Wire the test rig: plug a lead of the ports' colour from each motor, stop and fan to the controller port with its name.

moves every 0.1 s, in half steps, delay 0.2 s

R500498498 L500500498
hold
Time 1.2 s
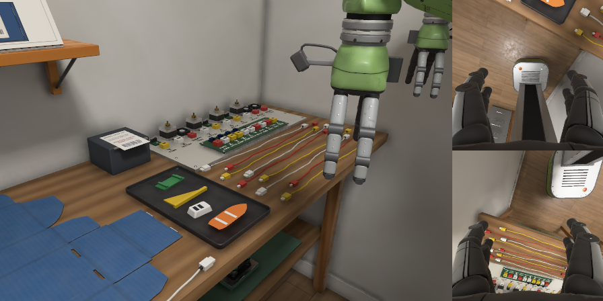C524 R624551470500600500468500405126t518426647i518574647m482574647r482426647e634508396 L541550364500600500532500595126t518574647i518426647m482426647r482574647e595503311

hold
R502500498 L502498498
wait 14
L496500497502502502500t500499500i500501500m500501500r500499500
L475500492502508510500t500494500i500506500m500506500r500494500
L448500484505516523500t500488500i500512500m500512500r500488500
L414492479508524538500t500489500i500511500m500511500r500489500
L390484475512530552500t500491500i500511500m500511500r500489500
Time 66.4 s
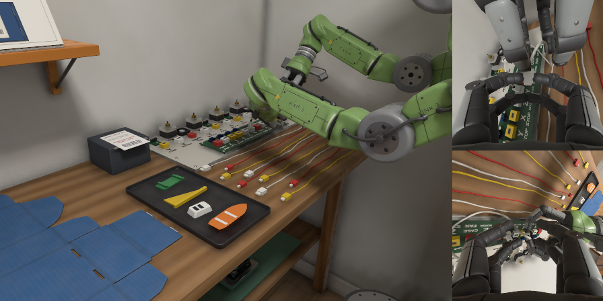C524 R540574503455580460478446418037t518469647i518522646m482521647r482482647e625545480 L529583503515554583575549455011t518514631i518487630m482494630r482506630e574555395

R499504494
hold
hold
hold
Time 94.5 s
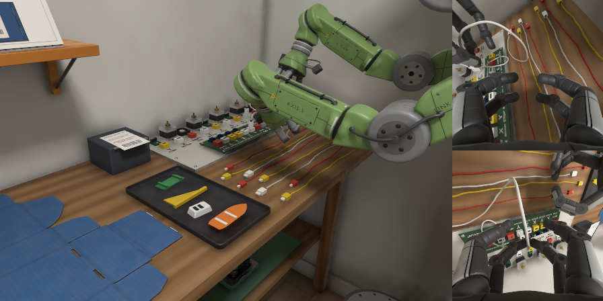C524 R536569505461590479433457440048t518469647i518533647m482510644r482493643e620540479 L540585474541569559543543420028t518522631i518478630m482479631r482521631e576552391

R462482484486552484500 L507510430482550528500
R455490475486552484500 L496508433484550528500
R452498468487552482500 L488506435485550530500
R449504464486552484500 L480502442489550533500
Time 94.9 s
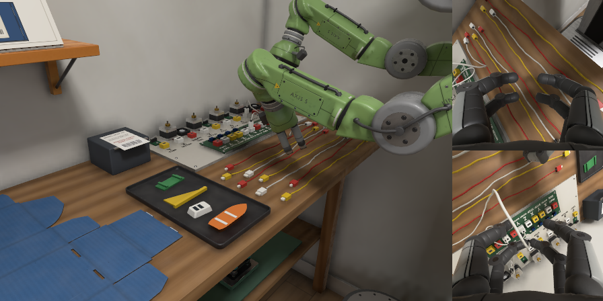C524 R529564503465592483411462474048t518469647i518533647m482510644r482493643e613533479 L543588458543584534505535406028t518522631i518478630m482479631r482521631e577548391

R447506462486552484500 L475498450493550533500
R448504460486552484500 L474494462497550532500e505498497
R448504460486552484500 L470490471499548532500e505500497
R447506462486552484500 L468486483503548533500e505504497
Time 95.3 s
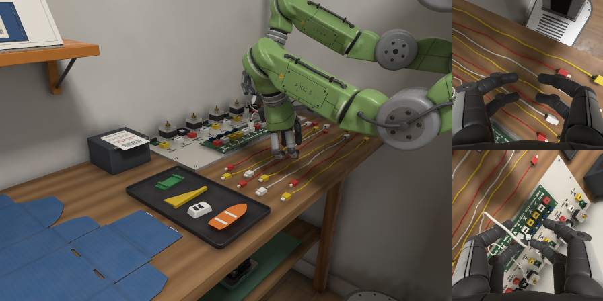C524 R518565496472595486404474513048t518469647i518533647m482510644r482493643e603527478 L538589446530594515465526410028t518522631i518478630m482479631r482521631e578547390

R447508462486552484500 L465482493507548531500e502508498
R449512464486552486500 L464480500510548530500e502508498
R449520464486552486500e444484494 L461478504512548530500e502504498
R462546472490540488500 L467482503510540528500
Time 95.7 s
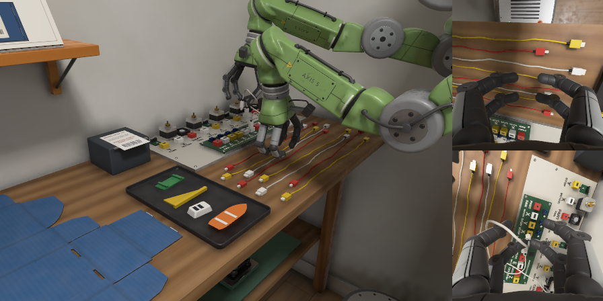C524 R506567488479597485414489549048t518469647i518533647m482510644r482493643e591520477 L530586443513599511431517429028t518522631i518478630m482479631r482521631e579548389

R478572483495522495500 L475486502507530521500
R493568493498510500500 L488490502504518513500
R500542500
R504518503
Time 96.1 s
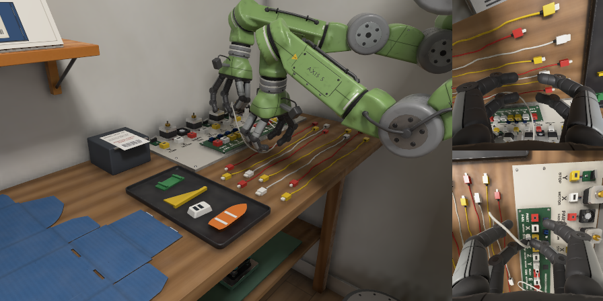C524 R499578483483597484428499569048t518469647i518533647m482510644r482493643e585522476 L523583444499599516413507451028t518522631i518478630m482479631r482521631e579550389

hold
R504500501500500500500
hold
hold
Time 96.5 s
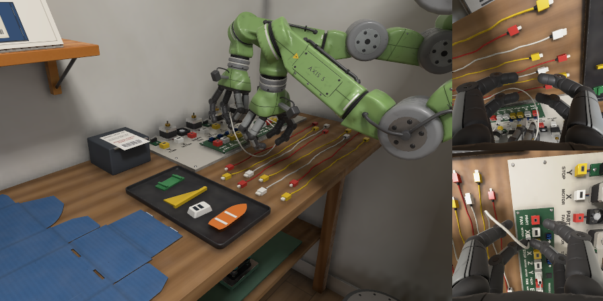C524 R499582483482597484428498570048t518469647i518533647m482510644r482493643e586523476 L523582444498599516413507452028t518522631i518478630m482479631r482521631e579550389

R495502503500500502500
R488508510501500504500
R486510514503500505500
R485512516503500505500
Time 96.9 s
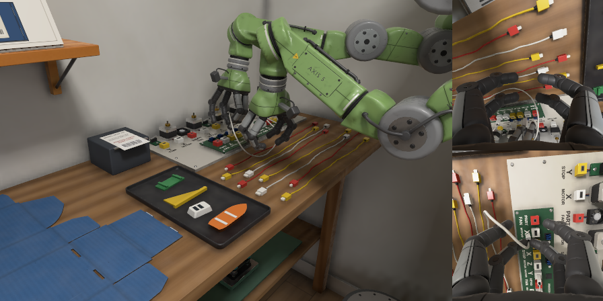C524 R498583484481597484428498570048t518469647i518533647m482510644r482493643e585524476 L523582444499599516413507452028t518522631i518478630m482479631r482521631e579550389

R490508511
R497504504
R502502500
R502502500502500502500
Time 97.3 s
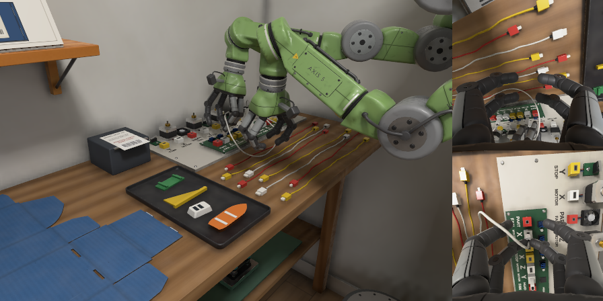C524 R495585486480597485428496570048t518469647i518533647m482510644r482493643e583524477 L523583444499599516413507452028t518522631i518478630m482479631r482521631e579550389

hold
hold
hold
R502500498
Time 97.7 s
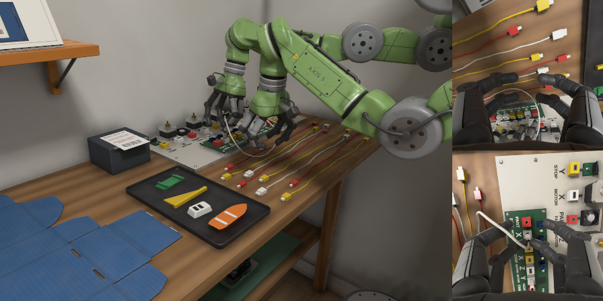C524 R495585486479597486428494570048t518469647i518533647m482510644r482493643e584525477 L523582444499599516413507452028t518522631i518478630m482479631r482521631e579550389

R500500498498500502500
R500502498
R502502500
R504504503
R506504503
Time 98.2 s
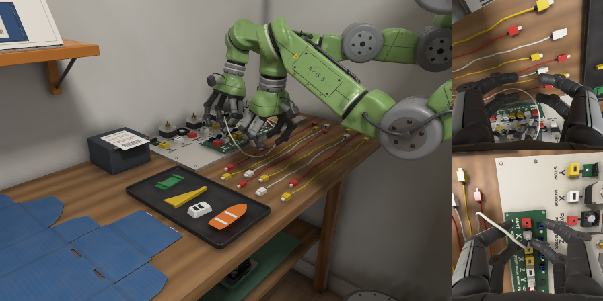C524 R495586486478596485429495570048t518469647i518533647m482510644r482493643e583525477 L523582444499599516413507452028t518522631i518478630m482479631r482521631e579550389

R504506501
R504504501
hold
R502502500
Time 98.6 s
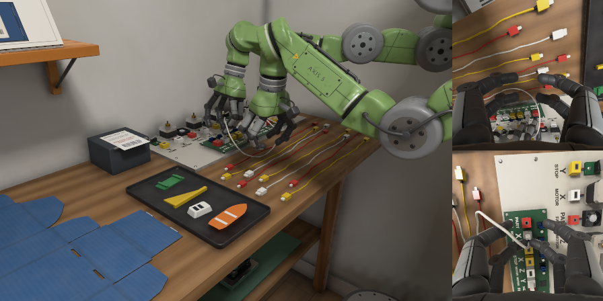C524 R495587486478596485429495570048t518469647i518533647m482510644r482493643e584525477 L523582444499599516413507452028t518522631i518478630m482479631r482521631e579550389

hold
hold
hold
R504500501488502510500e517522509
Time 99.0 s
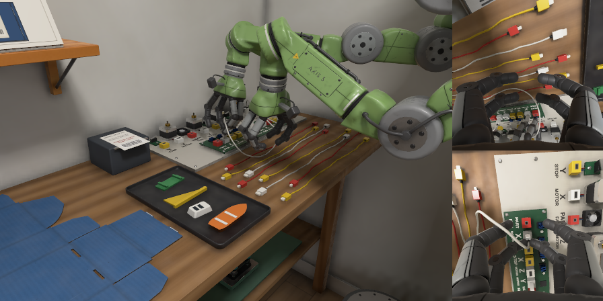C524 R495587486478597485429495570048t518469647i518533647m482510644r482493643e584525477 L523582444499599516413507452028t518522631i518478630m482479631r482521631e579550389

R506498503479502519500
R506492501483502516500
R502490500
hold
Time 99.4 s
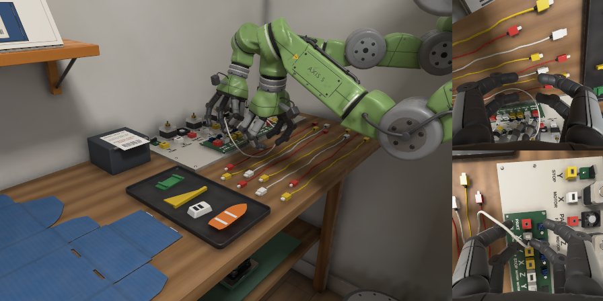C524 R495586487470593477430495571048t518469647i518533647m482510644r482493643e588530479 L523582444499599516413507452028t518522631i518478630m482479631r482521631e579551389

R500500500
R504504501
R504504501
R504504501
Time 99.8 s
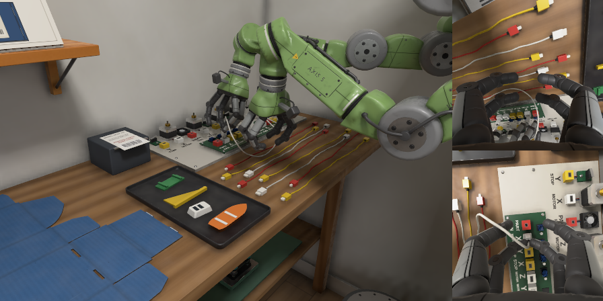C524 R495586486470592476430495571048t518469647i518533647m482510644r482493643e588530479 L523583444499599516413507452028t518522631i518478630m482479631r482521631e579551389

R504504501
R504506501
hold
hold
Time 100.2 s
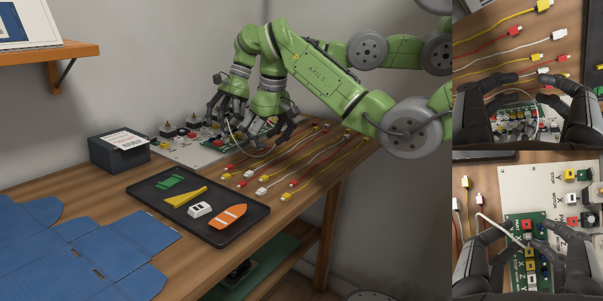C524 R495587487469592476430495571048t518469647i518533647m482510644r482493643e589530479 L523582444498599516413507452028t518522631i518478630m482479631r482521631e579551389

R504514499498498500500
R504524499496498501500
R507532495
R507540493
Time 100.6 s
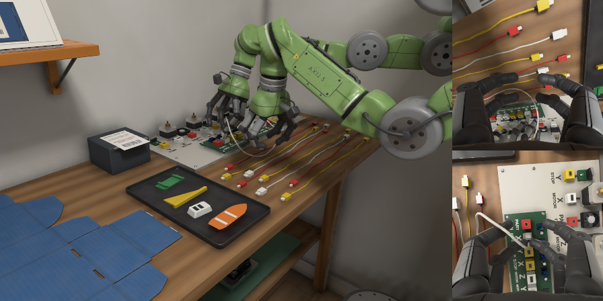C524 R495587487469592475429495571048t518469647i518533647m482510643r482493642e589530480 L523582444498599516413507452028t518522631i518478630m482479631r482521631e579551389

R505544491
R504546488
R502546486
R502544486
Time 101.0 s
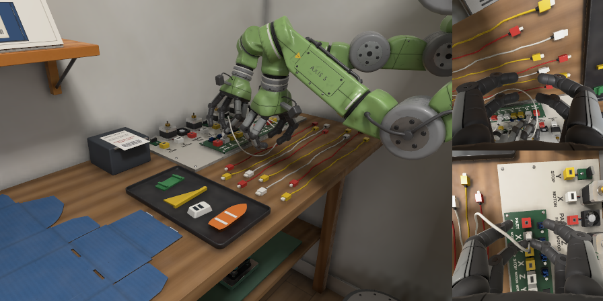C524 R496588487467592476430494571048t518469647i518533647m482511642r482494640e589531480 L524582444498599516413506452028t518522631i518478630m482479631r482521631e579551389

hold
hold
hold
R501524492
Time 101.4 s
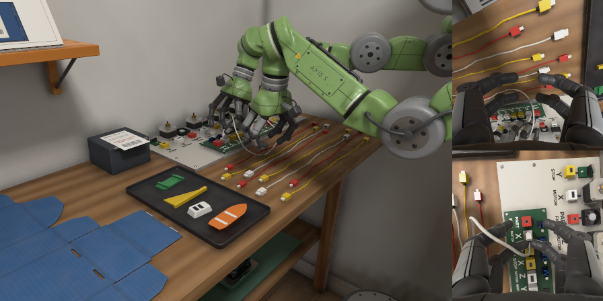C524 R497588488468592477430493571048t518469647i518533647m482511641r482495640e590532479 L524582444498599516413506452028t518522631i518478630m482479631r482521631e579551389

R502508498
R500498500
R501490496
R503486494r500517491
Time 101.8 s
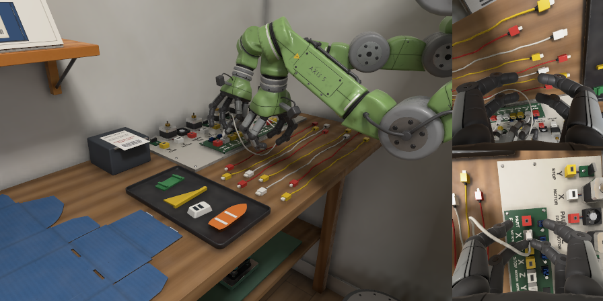C524 R497588488469592476429495571048t518469647i518533647m482511643r482494641e590531480 L523583444499599516413507452028t518522631i518478630m482479631r482521631e579551389

R503482496r500518490
R502486498
R502492500
hold
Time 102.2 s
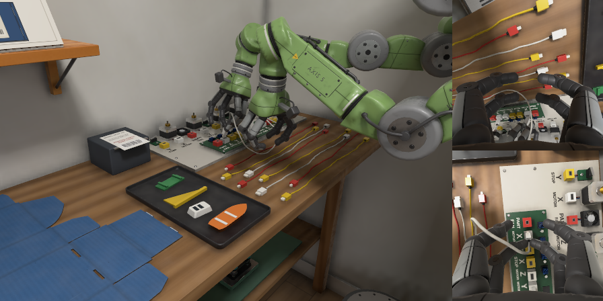C524 R497585487469592475429496571048t518469647i518533647m482510643r482494642e590530480 L523582444499599516413507452028t518522631i518478630m482479631r482521631e579551389

hold
R508498489509496495500
R512496477518494489500
R512494472522494485500
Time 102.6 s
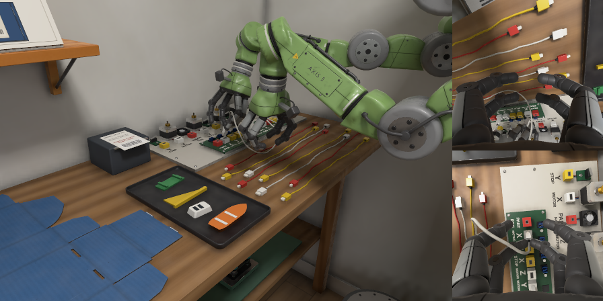C524 R497585487470592476429495570048t518469647i518533647m482510643r482494642e590530479 L523582444499599516413507452028t518522631i518478630m482479631r482521631e579551389

R512494474521494485500
R509496483514496490500
R505498495
hold
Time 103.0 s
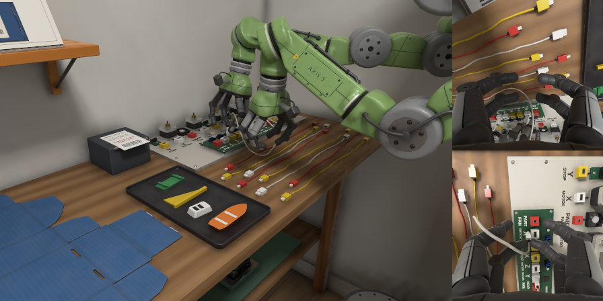C524 R499584482480597488425493566048t518469647i518533647m482510644r482494642e587527474 L523582444499599516413507452028t518522631i518478630m482479631r482521631e579551389

hold
hold
hold
R493502505507502493500
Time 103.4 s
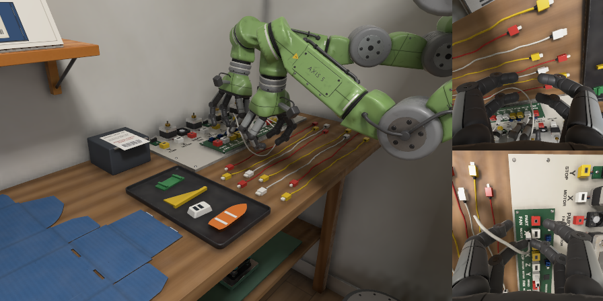C524 R499584482481597488425493566048t518469647i518533647m482510644r482494642e587527474 L523582444499599516413507452028t518522631i518478630m482479631r482521631e579551389

R486506512514504488500
R479506515517506484500
R482508513514504486500
R491502509509502491500
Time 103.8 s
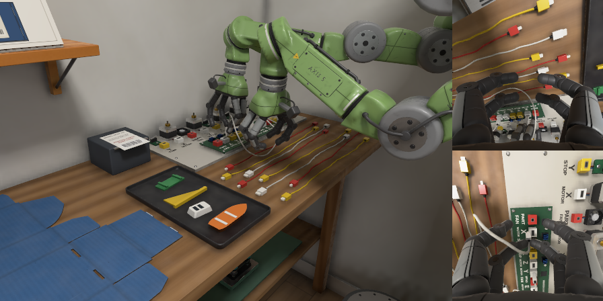C524 R497586485488599496426494567048t518469647i518533647m482510644r482494642e580522474 L523582444498599516413507452028t518522631i518478630m482479631r482521631e579551389

R502502502
R504500499
R504502501502500502500
R502500500
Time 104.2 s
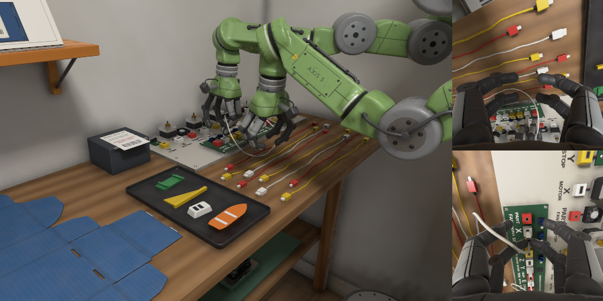C524 R495586486492600500427494568048t518469647i518533647m482510644r482494642e577520473 L523582444499599516413507452028t518522631i518478630m482479631r482521631e579551389

hold
hold
hold
hold
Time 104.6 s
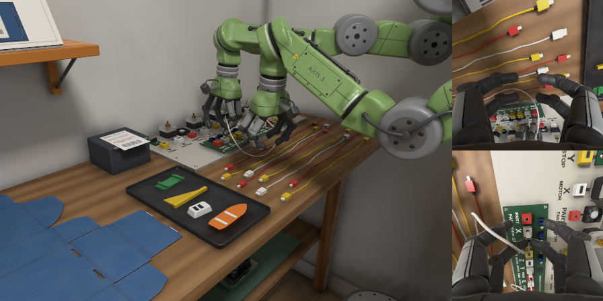C524 R495587486491600501427493568048t518469647i518533647m482510644r482494642e577520473 L523582444499599516413507452028t518522631i518478630m482479631r482521631e579551389

hold
R504498501
hold
R504498501
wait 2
R500500498
hold
R500500498
R502502500
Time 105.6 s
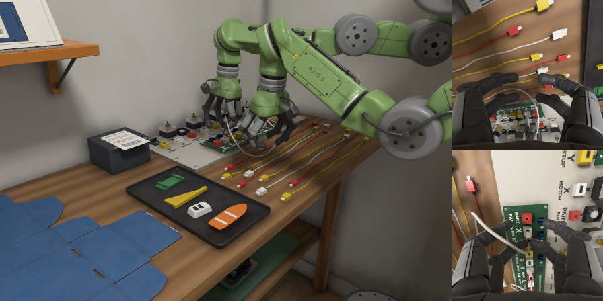C524 R495587486492600501427493568048t518469647i518533647m482510644r482494642e577520473 L523582444499599516413507452028t518522631i518478630m482479631r482521631e579551389

R504504503
R506504503
R506504503
R504506501
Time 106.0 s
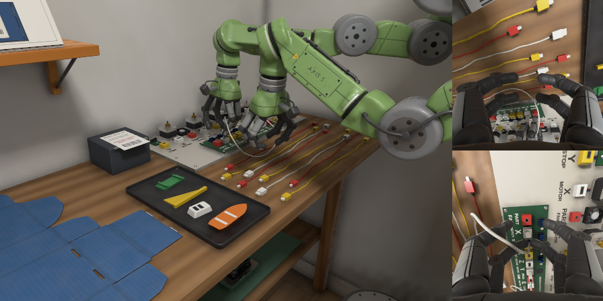C524 R495588486492600501427493568048t518469647i518533647m482510644r482494642e577521473 L523582444499599516413507452028t518522631i518478630m482479631r482521631e579551389

hold
hold
R504512499500498502500
R505522497500496502500
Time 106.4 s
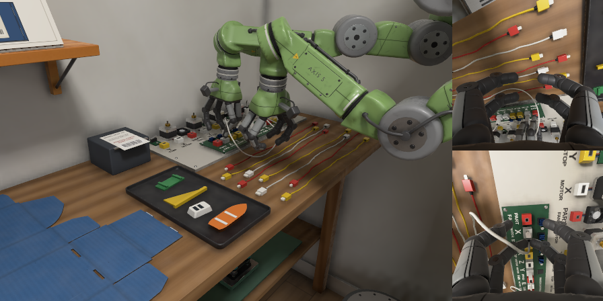C524 R495588486491600501427493568048t518469647i518533647m482510643r482494642e577521473 L523582444499599516413507452028t518522631i518478630m482479631r482521631e579551389

R507528493
R507532493
R507534493
R507534493
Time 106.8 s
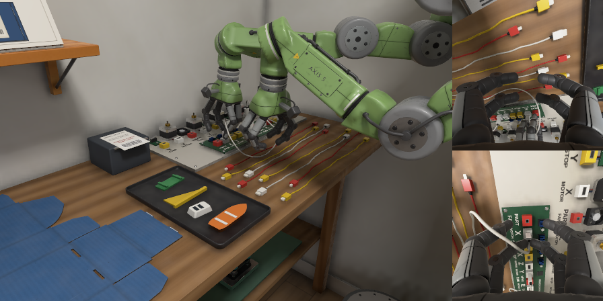C524 R495590485490599502426491567048t518469647i518533647m482511643r482494642e577522473 L523582444498599516413507452028t518522631i518478630m482479631r482521631e579551389

R507534493
hold
hold
R505518497
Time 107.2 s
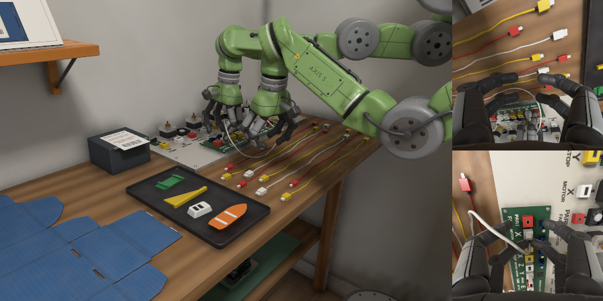C524 R495590485490599503426490566048t518469647i518533647m482512642r482495641e577523472 L523582444498599516413507452028t518522631i518478630m482479631r482521631e579551389

R504506501
R504500501
R504498501
R504498499
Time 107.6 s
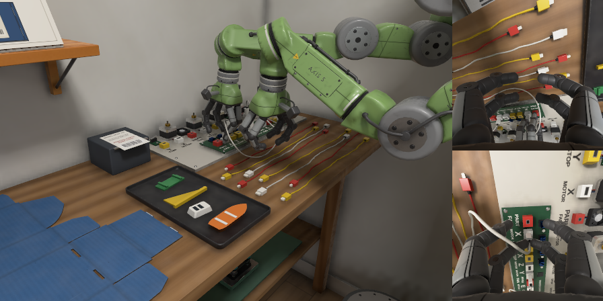C524 R495590486491600502426492566048t518469647i518533647m482511643r482494642e577522473 L523583444499599516413507452028t518522631i518478630m482479631r482521631e579551389

hold
hold
hold
R504498499t500500495i500502488m500514490r500483491
R504496499t500492494i500507495m500538493r500454494e500506500
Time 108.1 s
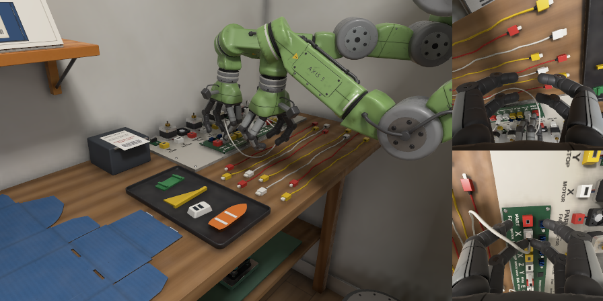C524 R495590486491600501426492566048t518469647i518533647m482511643r482494642e577522473 L523582444499599516413507452028t518522631i518478630m482479631r482521631e579551389

R504486499t500485501i500514503m500549498r500442499e500506500
R507476497t500486504m500529507r500468508e502502500
R512456498502500498500m500507507r500494507e504492499
R518438499505500497500m500494506r500508506
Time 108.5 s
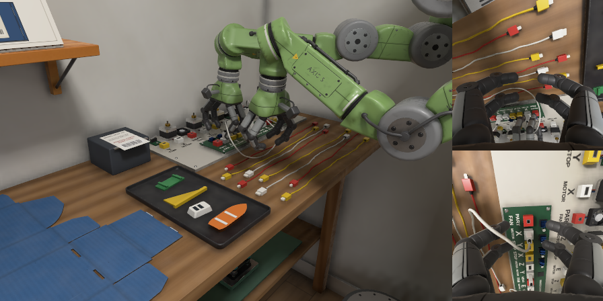C524 R495589485491600501426492567063t518461643i518540642m482542639r482457639e578523473 L523583444499599516413507452028t518522631i518478630m482479631r482521631e579551389

R524420502505500495500m500494503e507476497
R530414505505500493500e505476497
R530410505507500493500
R528412504507500493500r500501500
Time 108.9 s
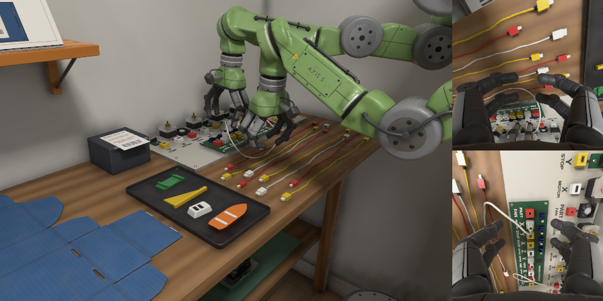C524 R499575485493600504426492566077t518453647i518547647m482548646r482452647e580519472 L523582444499599516413507452028t518522631i518478630m482479631r482521631e579551389

R524422502505500493500e501462496
R518436501e496474497
R510462500502500498500
hold
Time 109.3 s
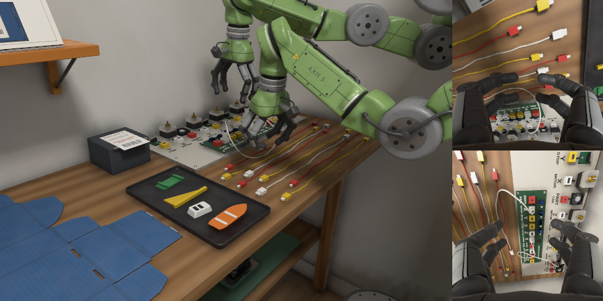C524 R504558486497600508425492566077t518453647i518547647m482547646r482453647e581513471 L523582444499599516413507452028t518522631i518478630m482479631r482521631e579551389

hold
R504498501
hold
R506498503t500502500i500498500m500497500r500503500
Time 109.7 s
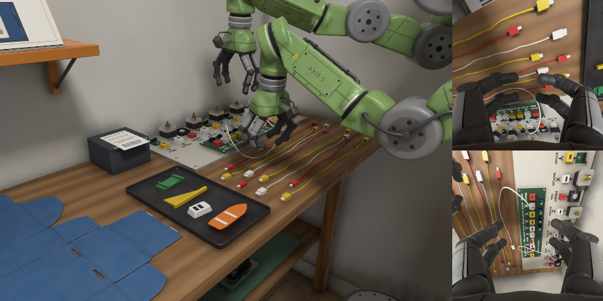C524 R505555486497600509425492566077t518453647i518547647m482547646r482453647e581512471 L523582444499599516413507452028t518522631i518478630m482479631r482521631e579551389

R522498514502500502500t500508494i500492493m500491493r500508493
R542498527503500505500t500511489i500488487m500488487r500512487
R568496543507500507500t500511486i500488485m500488485r500512485
R586494558509500509500t500510490i500490491m500489491r500511491
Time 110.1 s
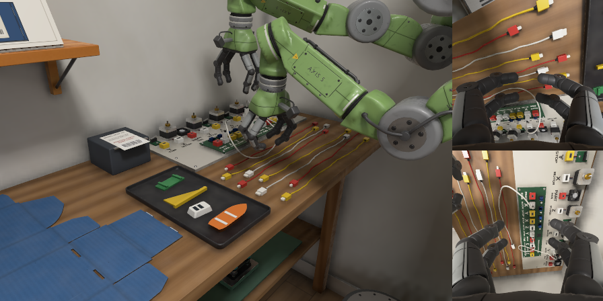C524 R507555488496599510425491566065t518459643i518540643m482540643r482460643e585514471 L523583444499599516413507452028t518522631i518478630m482479631r482521631e579551389

R596492563509502509500t500507495i500490496m500489496r500511496
R597494565509502509500t500504498i500490499m500490499r500510499
R596498563509500507500t500503499i500494499m500494499r500506499
R594508563510498503500t500505500i500495500m500496500r500504500
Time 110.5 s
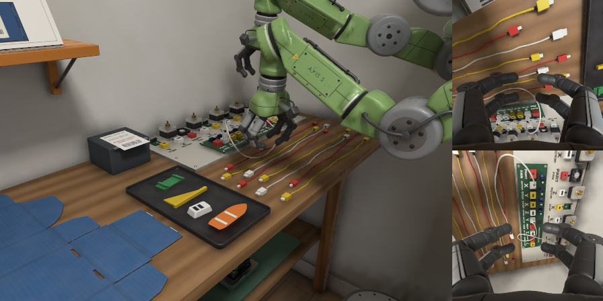C524 R525554499489598515426481565039t518471631i518526631m482526631r482474631e603523473 L523582444499599516413507452028t518522631i518478630m482479631r482521631e579551389

R583532555511496496500t500507500r500502500
R566560543508494485500t500504499i500496498m500496498r500504498
R544586527508490473500t500509496i500486493m500486493r500514493
R526602518505488464500t500502500i500501500m500500501r500500501
